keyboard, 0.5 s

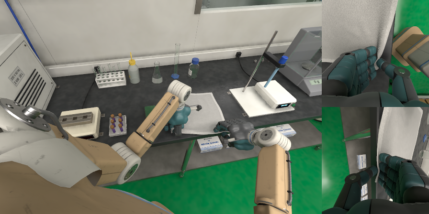R 334 675 414, -22 78 59, -14 -62 77, 2, tips 0 -7 180, 43 21 184, 14 21 184, -14 21 184, -43 21 184. L 71 659 439, 0 100 3, 17 3 -99, 0, tips 0 17 181, 43 -8 183, 14 -8 183, -14 -8 183, -43 -8 183. Camera 689, 0 75 66, 100 0 0

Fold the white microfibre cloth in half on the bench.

R> r51 s11 k8 e1 j1 x2 index 0 -2 1 middle 0 -2 1 ring 0 -2 1 L> r41 s11 i7 e3 l3
